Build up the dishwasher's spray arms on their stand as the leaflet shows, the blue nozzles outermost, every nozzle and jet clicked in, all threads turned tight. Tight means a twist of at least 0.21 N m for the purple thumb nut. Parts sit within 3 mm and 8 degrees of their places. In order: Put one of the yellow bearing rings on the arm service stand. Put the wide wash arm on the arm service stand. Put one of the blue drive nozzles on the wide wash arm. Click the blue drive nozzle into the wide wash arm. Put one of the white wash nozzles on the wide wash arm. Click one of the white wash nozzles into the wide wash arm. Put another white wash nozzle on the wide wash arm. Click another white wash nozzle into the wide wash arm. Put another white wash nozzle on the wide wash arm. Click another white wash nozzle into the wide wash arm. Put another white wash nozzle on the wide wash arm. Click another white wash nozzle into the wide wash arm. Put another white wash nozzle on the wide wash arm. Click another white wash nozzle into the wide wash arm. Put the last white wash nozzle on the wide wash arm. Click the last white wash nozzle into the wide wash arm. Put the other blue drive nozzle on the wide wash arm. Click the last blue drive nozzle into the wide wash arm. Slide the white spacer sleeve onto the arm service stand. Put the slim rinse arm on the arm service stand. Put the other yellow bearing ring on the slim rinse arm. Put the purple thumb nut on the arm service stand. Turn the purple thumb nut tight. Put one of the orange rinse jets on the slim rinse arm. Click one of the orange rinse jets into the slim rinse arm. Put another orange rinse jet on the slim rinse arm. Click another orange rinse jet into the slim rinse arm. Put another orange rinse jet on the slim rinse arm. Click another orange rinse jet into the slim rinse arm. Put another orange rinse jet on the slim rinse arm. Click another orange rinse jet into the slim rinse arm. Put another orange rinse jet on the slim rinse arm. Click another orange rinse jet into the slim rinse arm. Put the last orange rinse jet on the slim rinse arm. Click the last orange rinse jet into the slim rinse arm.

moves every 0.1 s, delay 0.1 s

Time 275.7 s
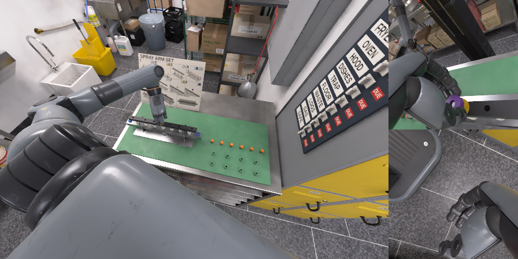C558 R570728179460562433532578554031t517523624i526571625m506571624r485571621e542609166 L459645356503600501469500595019t518472623i525438624m506435624r486457556e409577310 E531557

hold
R501501500
hold
hold
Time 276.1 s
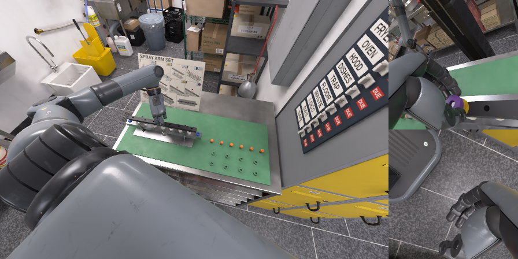C558 R570728179460562433532578554031t517523624i526571625m506571624r485571621e541609165 L459645356502600501469500595019t517472623i525438624m506434624r486457556e408577309 E531557

L504500501500497500500t499489497i500504499m500505498
L506500501500493500500t500499500i500501500m500501500
L506500501500487499500t500501500i500499500m500499500
L505500501500480499500t500501500i500498500m500499500
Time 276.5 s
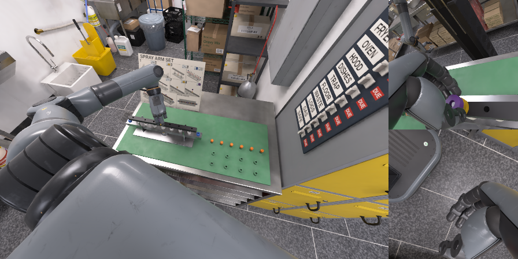C558 R570728179460562433532578554031t517523624i526571625m506571624r485571621e541609166 L459645357502600501463500593021t518473623i525437624m506434624r486457556e407577308 E531557

L503501501500467500500t499501500i500498500m500498500
L503501501499455499500t499501500i500498500m500497500
L502500500499451499500t500504500i501494500m500495500r500501503
L500500499499450499500t500504500i501493500r500502506
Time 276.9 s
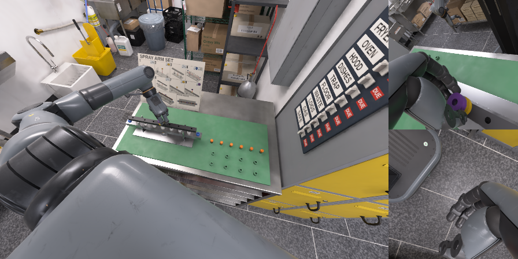C558 R570729179460562433532578554031t517523624i526571625m506571624r485571621e541609165 L460646357502600501420501560027t517476624i525434625m506431624r486457556e399576298 E531557

L499500499500449499500t500504500r500502508
L500499500500449499500t500502500i500498500r500501506e479487463
R501500500 L501499500500452499500t500499500r500500504
L501500500500455500500t500499500
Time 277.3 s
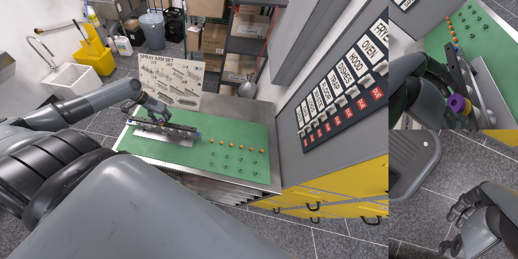C558 R570729179460562433532578554031t517523624i526571625m506571624r485571621e541609166 L460646357502600500401502489036t517481624i526427625m506428624r487459565e390571284 E531557

L501501501500457500500r500500502e493502472
R500500500 L502500500500458499500
L502499500500456499500e512547458
L501499500500453500500
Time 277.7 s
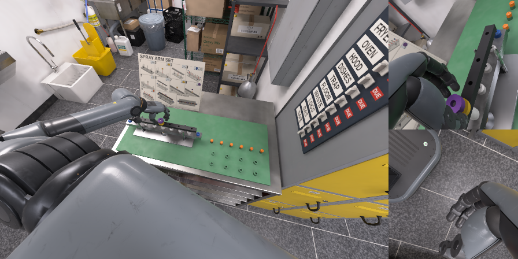C558 R570729179460562433532578554031t517523624i526571625m506571624r485571621e541609165 L460646357502600500427501432035t517480624i526427625m506428624r487459567e390579269 E531557

L500499501500450500500
L500499502500448500500
L501500502500448501500
L501500501500449501500
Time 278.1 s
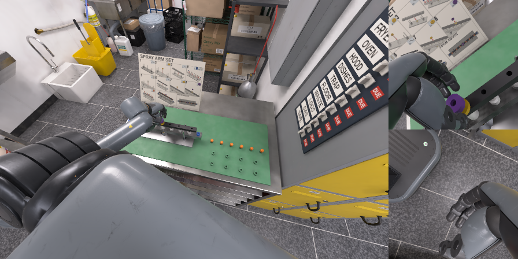C558 R570728179460562433532578554031t517523624i526571625m506571624r485571621e541609166 L460645357504600500493500400035t517480624i526427625m506428624r487459567e409603258 E531557

L500500501500449501500
L500500501499448501500
L500500500498449501500e555524523
L501500500498449501500
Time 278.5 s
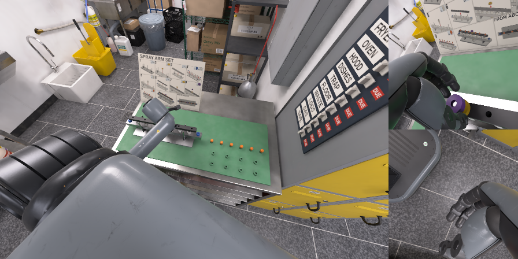C558 R570728179460562433532578554031t517523624i526571625m506571624r485571621e541609166 L460645357504600501564498423035t517480624i526427625m506428624r487459567e432617262 E531557

L501500500499450501500
L501499500499453500500
L500498500499457500500e568503520
L501499499498473501500e557500510
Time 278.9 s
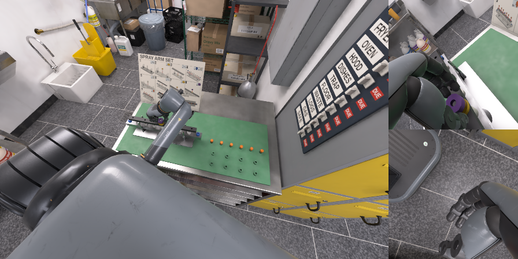C558 R570729179460562433532578554031t517523624i526571625m506571624r485571621e541609165 L459645358504600502599497484035t517480624i526427625m506428624r487459567e457621272 E531557

hold
hold
L499500499500500500500
L499500500t500497500i500502500m500501501
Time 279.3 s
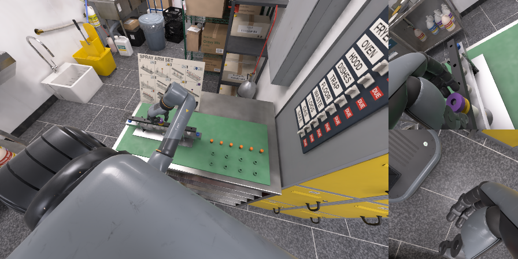C558 R570729179460562433532578554031t517523624i526571625m506571624r485571621e541609166 L459646357502600501600498500035t517480624i526427625m506428624r487459567e463621273 E531557

L500500500500501500500t500495500i500505500m500504501
L501500500500502500500t500495500
L501500500500503500500t500495500i500505500m500506500
L500500500500503500500t500496500i500505500m500506500
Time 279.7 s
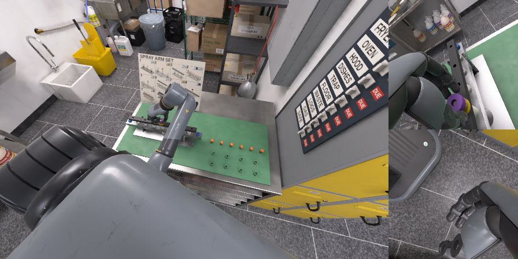C558 R570729179460562433532578554031t517523624i526571625m506571624r485571621e541609165 L459646357503600501600497498027t517475624i525432625m506431625r487459567e462621272 E531557

L499500500500506500500t500496500i500503500m500503500
L499500500500512500500t500497499m500502498
L500500500500528501500t501488496i500505498m500505497r500500498
L500500501501543501500t502480494i499508497m500509496r500500497e454500474
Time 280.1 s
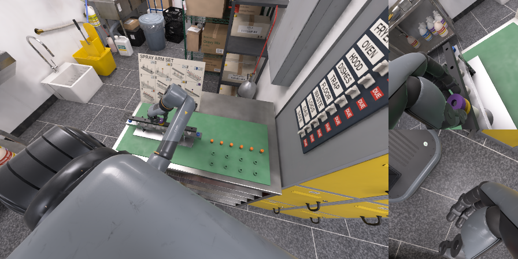C558 R570729179460562433532578554031t517523624i526571625m506571624r485571621e541609165 L459646357503600500598497483023t517474624i525434625m506434625r487459567e457621268 E531557

L500499501502550500500t502479493i499509497e431493476
L500500501501552500500m500510497r500500497e429486478
L501500501501552500500t502480494r500500497
L501500501501552500500r500500497e444476482
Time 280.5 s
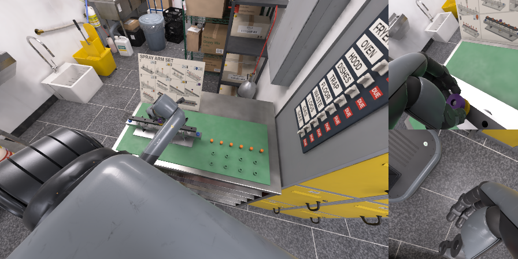C558 R570729179460562433532578554031t517523624i526571625m506571624r485571621e541609166 L460646358502600500561499420020t517472623i525436624m506435624r487459563e430616258 E531557

L501500501501552499500r500500497
L502500501501552499500
L502500501501552499500r500499497
L502501501501551500500
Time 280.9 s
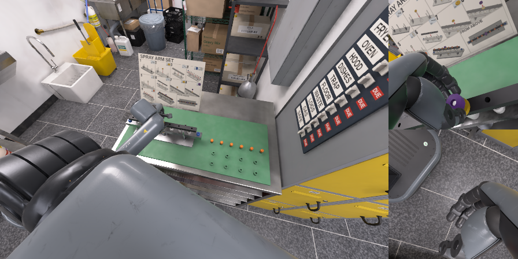C558 R570728179460562433532578554031t517523624i526571625m506571624r485571621e541609166 L460646357502600500488501401020t517472623i525436624m506435625r487459560e407602257 E531557

L502501501501550500500
L502501501500548499500m500509496r500499498
L502501501500547499500
L502501501500546500500e489461543
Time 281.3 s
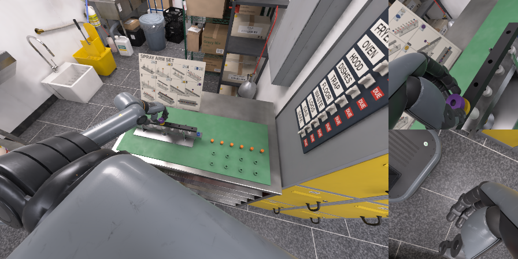C558 R571728179460562433532578554031t517523624i526571625m506571624r485571621e542609166 L460646357502600500424502435020t517473623i525436624m506435624r487458557e391578273 E531557

L502501501500547500500
L502500501500550499500
L502500501500552499500
L502500500500552500500e519505540
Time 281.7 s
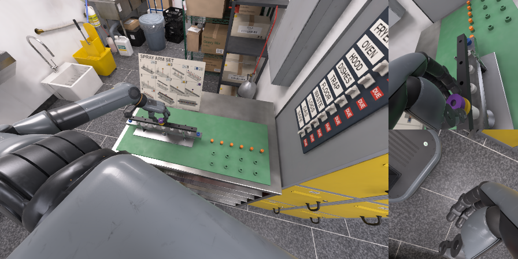C558 R570729179460562433532578554031t517523624i526571625m506571624r485571621e541609166 L460646357502600501400502502020t517473623i525436624m506436624r486458556e394574289 E531557

L502500500500552500500
L502500500500552500500
L502499500500552500500
L502499500500552501500
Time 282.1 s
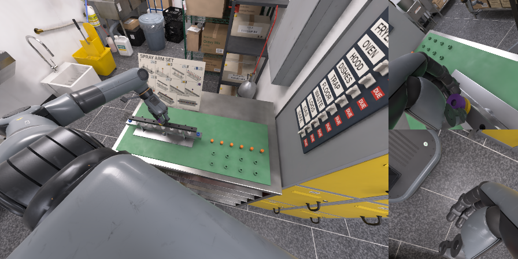C558 R570728179460562433532578554031t517523624i526571625m506571624r485571621e541609165 L460645356503600501430501571020t518473623i525436624m506436624r486458556e403576304 E531557

L502499500500540501500t499480494m500508497
L502499499500520501500
L502499499
hold
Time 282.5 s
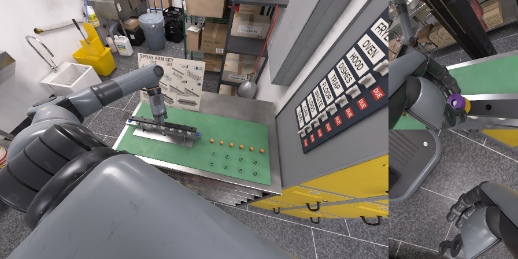C558 R570728179460562433532578553031t517523624i526571625m506571624r485571621e541609165 L459646356503600501469500595020t517473623i525436624m506436624r486458556e408577309 E531557

hold
L501499499500500500500
hold
hold
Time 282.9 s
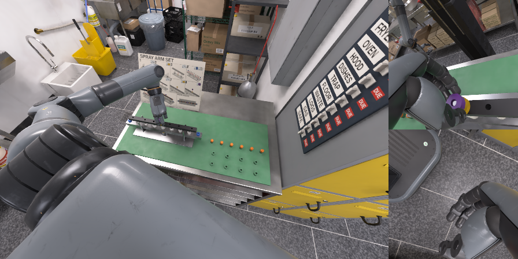C558 R570728179460562433532578553031t517523624i526571625m506571624r485571621e541609165 L459646356503600501470500595020t517472623i525436624m506435624r486458556e408577309 E531557

hold
L502500499500497501500t500487497i500504499m500505498
L502500500499492501500t500498500i500501500m500501500
L502500500499487500500t500501500i500499500m500499500
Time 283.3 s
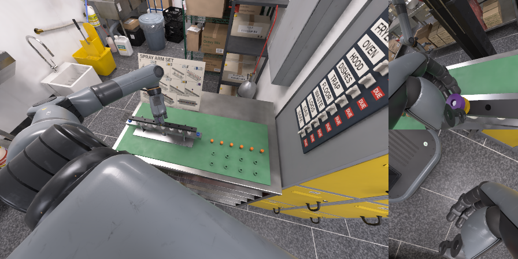C558 R570728179460562433532578554031t517523624i526571625m506571624r485571621e541609165 L459646356503600501465500594022t516473623i525435624m506435625r486458556e408577309 E531557

L502500500500480500500t500501500i500498500m500499500
L502501500500467500500t500501500i500498500m500498500
L501501500499456500500t500501500i500498500m500497500
L500500499499451499500t501504500i500496500m500494500r500501503
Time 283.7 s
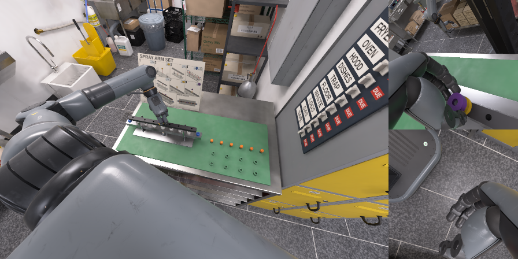C558 R570728179460562433532578553031t517523624i526571625m506571624r485571621e541609165 L460646356502600501427501568027t516477624i525433624m506433625r486458556e401576301 E531557

L500500498499449499500t501504500i500496500r500502506
L501500498499449499500i500496500r500502508e476488462
L501500500499449499500t500501500
L501500501500452500500t500499500r500500504
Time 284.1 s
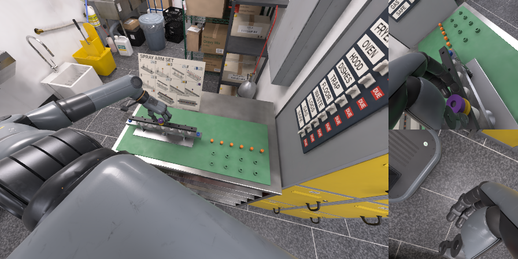C558 R570728179460562433532578554031t517523624i526571625m506571624r485571621e541609166 L460646357502600500400502499036t517480624i526428624m506428625r487460564e392572287 E531557

L501500501500454500500
L501500500500456499500r500500502e493503470
L501500499500457499500e501526463
L501499500500456499500
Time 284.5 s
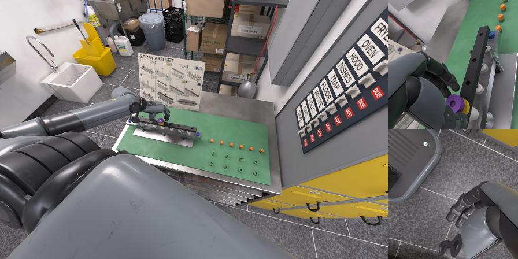C558 R570728179460562433532578554031t517523624i526571625m506571624r485571621e541609165 L460646356502600500422501437035t517479624i526428624m506428625r487460566e389573273 E531557

L501499501500453500500
L501499502500450500500
L501499502501448501500
L501499502500448501500
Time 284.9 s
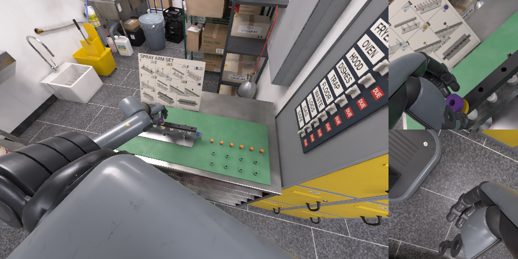C558 R570728179460562433532578554031t517523624i526571625m506571624r485571621e541609165 L460646357503600500483501401035t517479624i526428624m506428625r487460567e403598258 E531557

L501499502500448500500
L500500501500448500500
L499500501499448501500
L500500501498449501500e555525524
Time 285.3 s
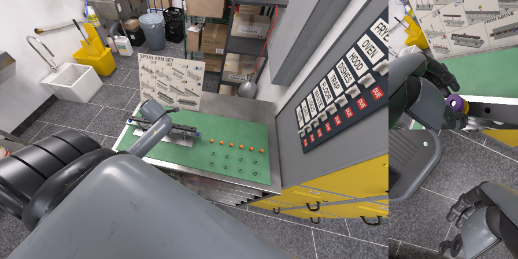C558 R570728179460562433532578554031t517523624i526571625m506571624r485571621e541609165 L460646357504600501556499417035t517479624i526428624m506428625r487460567e426615260 E531557

L500500501499449501500
L500499500499449501500
L500499500499452500500
L500498501499457500500e568502520
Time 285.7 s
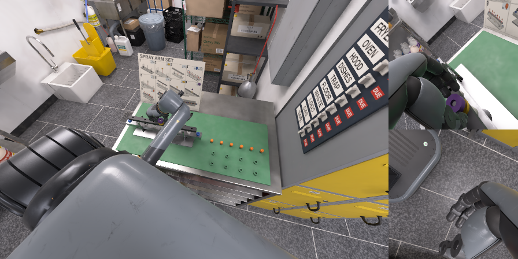C558 R570728179460562433532578554031t517523624i526571625m506571624r485571621e541609165 L459646357504600502597497476035t517479624i526428624m506428625r487460567e449621270 E531557

L501499499498473501500e558499510
L503501497498490501500
L501500498
hold
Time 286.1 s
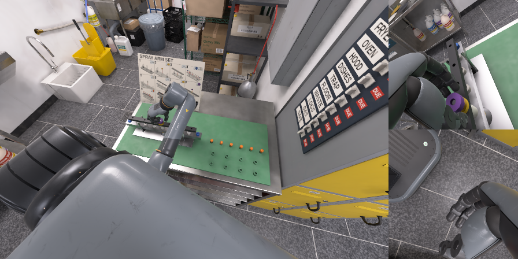C558 R570729179460562433531578554031t517523624i526571625m506571624r485571621e540609165 L459646357503600501600497500035t517479624i526428624m506428625r487460567e463621272 E531557

hold
hold
L501500500500501500500t500495500i500504500m500505500
L501500500500502500500
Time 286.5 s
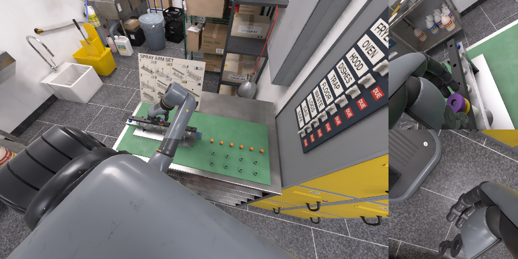C558 R570728179460562433532578554031t517523624i526571625m506571624r485571621e541609165 L460646357503600501600497499033t517478624i526429624m506429625r487460567e463621272 E531557

L499500500500502500500t500495500m500505500
L498500500500503500500t500495500i500504500m500505500
L499500500500507500500m500505500
L500500500500514500500t500501500i500504501m500501500
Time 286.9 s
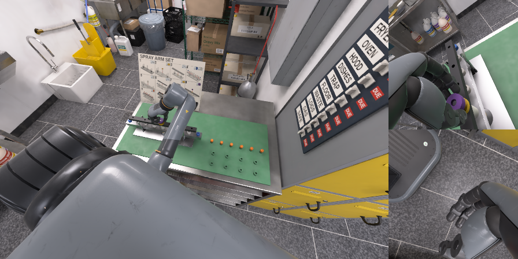C558 R570728179460562433532578554031t517523624i526571625m506571624r485571621e541609165 L459646357503600501600497493024t517474624i525434624m506434625r487460567e462621271 E531557

L500500500501529501500i500504500
L500500501501543501500t500497499i500499500m500502499e450500474
L500500500501551500500t500488498i500502499m500506498r500500499e429493477
L501501499501552500500t501480495i500506498m500509497r500500497e429485477
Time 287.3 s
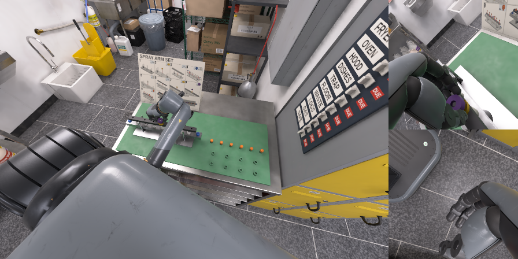C558 R570728179460562433532578554031t517523624i526571625m506571624r485571621e541609166 L459646358502600501580499440024t517475624i525435625m506434625r487460567e442620263 E531557

L501501499501552500500t501476493i499510497m500511496
L501501500500552500500r500500497
L501501501500552499500m500512496r500500497e445470489
L501501501501552499500r500500497
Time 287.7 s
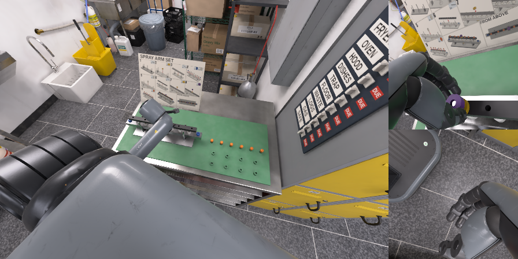C558 R570729179460562433532578554031t517523624i526571625m506571624r485571621e541609166 L460646357502600500515500401021t517473624i525436624m506435625r487460563e418610256 E531557

L501501501501552499500r500500497
L501501501501552499500
L502501501501550499500r500499497
L502501501501548500500
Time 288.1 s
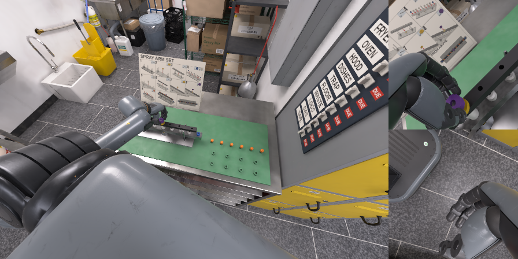C558 R571729179460562433532578554031t517523624i526571625m506571624r485571621e541609166 L460646357502600501442502418021t517473624i525437624m506435625r487459559e396590263 E531557

L502502501500547500500e476448545
R501500500 L502501501500547500500t502477493i499507498r500499498
L501501501500548499500e503485539
L502501502500550499500e511497539
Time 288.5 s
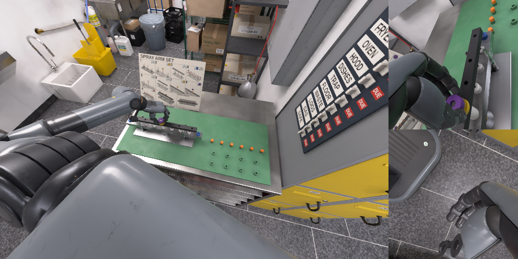C558 R570728179460562433532578554031t517523624i526571625m506571624r485571621e541609166 L460646357501600501403501476021t517474624i525437624m506436625r487458557e390573281 E531557

L502500501500551499500
R500500501 L502500501500552500500
L501500501500552500500
L501500501500552500500
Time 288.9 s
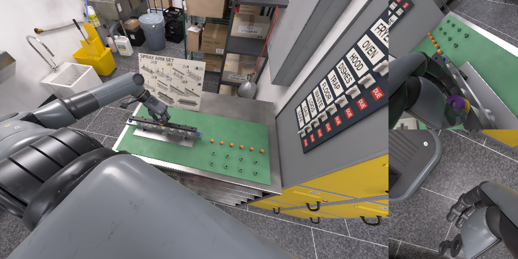C558 R570728179460562433532578554031t517523624i526571625m506571624r485571621e541609165 L460646356502600501413501550020t518474624i525437624m506436625r487458556e398575297 E531557

L502500501500552500500
L502500501500552501500
L502500501500538501500
L502499501500518500500
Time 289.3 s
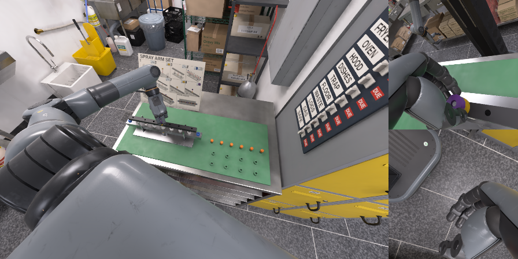C558 R570728179460562433532578554031t517523624i526571625m506571624r485571621e541609165 L459646356502600501465500594020t518473624i525437624m506436625r487458556e408577309 E531557

hold
hold
L500500500
Lt499477493m500510496r500499500
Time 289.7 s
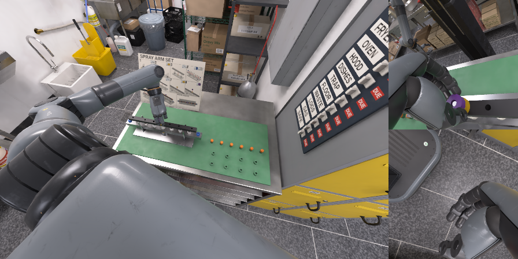C558 R570728179460562433532578554031t517523624i526571625m506571624r485571621e541609165 L459646356503600501470500595020t518473624i525437624m506436625r487458556e408577309 E531557

hold
hold
L500500500
hold
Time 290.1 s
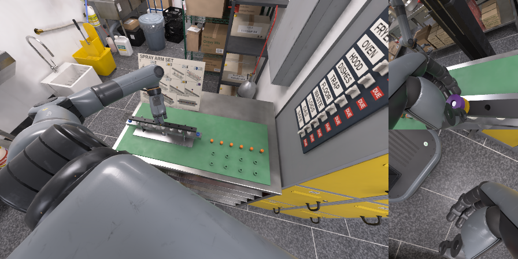C558 R570728179460562433532578554031t517523624i526571625m506571624r485571621e541609165 L459646356503600501469500595021t517473624i525437624m506435625r486457556e408577309 E531557

hold
hold
L502500500500497500500t500480494i500506498m500510496
L503500500500493500500t500491498i500503499m500505498
L503500500500487500500t500501500i500499500m500499500
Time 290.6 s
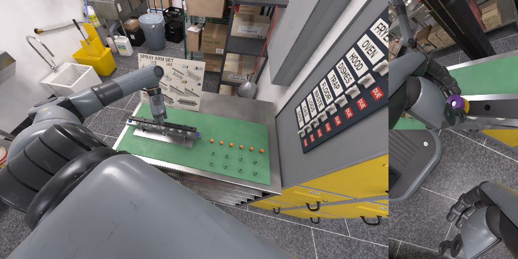C558 R570728179460562433532578554031t517523624i526571625m506571624r485571621e541609165 L459646356503600501466500594021t517473624i525436624m506435625r486457556e408577309 E531557

L503501500500480500500t500501500
L503501500500467500500t500501500i500499500m500498500
L502501500499456499500t500501500i500498500m500498500
L501500499499451499500t500502500i500496500m500496500
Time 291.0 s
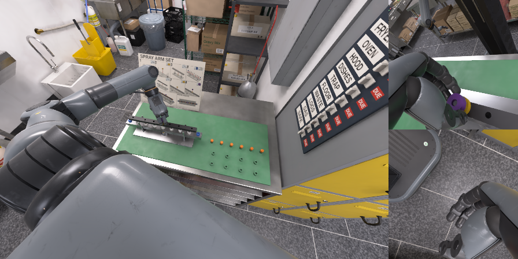C558 R570728179460562433532578554031t517523624i526571625m506571624r485571621e541609165 L460646357502600501433501574026t517476624i525434624m506433625r486457556e401577301 E531557

L499500499499449499500t501504499i501493500m500494499r500502504
L500500499500449499500i500495500r500503506
L501500499500449499500t500502500m500497500r500502508e479488463
L501500500500451500500t500499500
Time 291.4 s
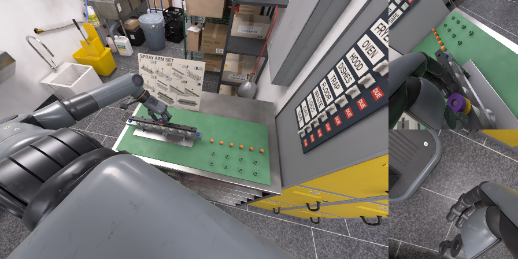C558 R570728179460562433532578554031t517523624i526571625m506571624r485571621e541609165 L460646357502600501400502508036t517480623i526428624m506427624r487460561e392573286 E531557

L501500500499453500500r500500504
L501500500500455499500e494506467
L502500500501456499500
L502499500501454499500r500500501e517551455
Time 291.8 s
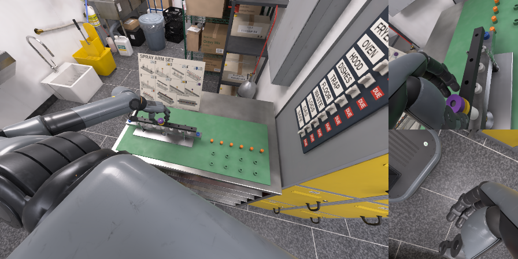C558 R570728179460562433532578553031t517523624i526571625m506571624r485571621e541609165 L460646357502600500418501442035t517479624i526428624m506427625r487460566e389576272 E531557

L501499500500451499500
L501499501500449500500
L501499501500449501500
L501500502500448501500
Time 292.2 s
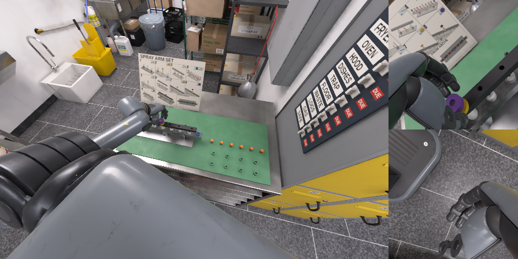C558 R570728179460562433532578554031t517523624i526571625m506571624r485571621e541609166 L460646357503600500477501403035t517479623i526428624m506427625r487460567e406601257 E531557

L501500502500448501500
L500500501499449501500e553534511
L500500500499449500500
L500500501499449500500
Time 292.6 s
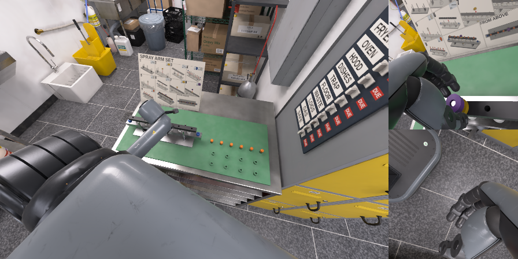C558 R570728179460562433532578554031t517523624i526571625m506571624r485571621e541609165 L460646357504600501551499414035t517479623i526428624m506427625r487460567e428616259 E531557

L500499501499449501500e554516528
L501499500498451501500
L501499500498455501500
L500499501499460501500e562502519
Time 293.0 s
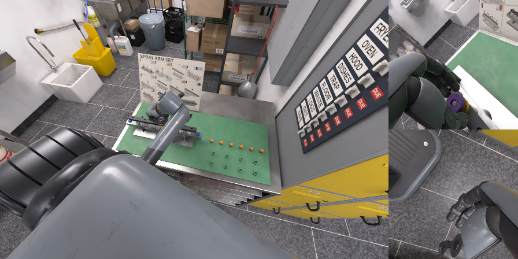C558 R570728179460562433532578554031t517523624i526571625m506571624r485571621e541609165 L460646357504600501596497471035t517479623i526428624m506427625r487460567e450621270 E531557

R500500500 L500499500499476501500e550499509
hold
L501500498500498501500
L499500499500499500500
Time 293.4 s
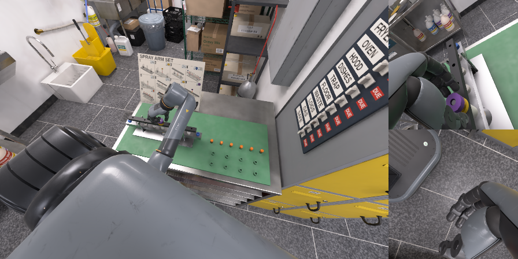C558 R570729179460562433531578554031t517523624i526571625m506571624r485571621e540609165 L459646357502600501600498499035t517479623i526428624m506427625r487460567e463621272 E531557

hold
Lt500498500i500502500m500503500
L501500501500502500500t500495500i500504500m500506500
hold
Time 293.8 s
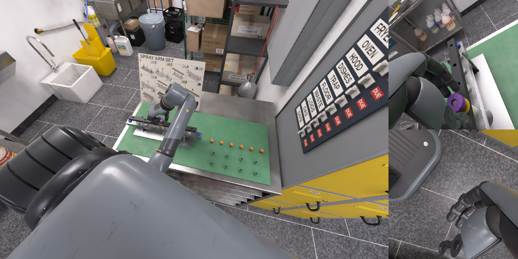C558 R570728179460562433532578554031t517523624i526571625m506571624r485571621e541609165 L460646357503600501600497500033t517478623i526429624m506428625r487460567e463621272 E531557

L499500499500503500500t500496500i500504500m500506500
L499500499500504500500t500496500i500504500m500501499
L499500500500507500500i500504500
L500500500500513500500t499501500i500504500
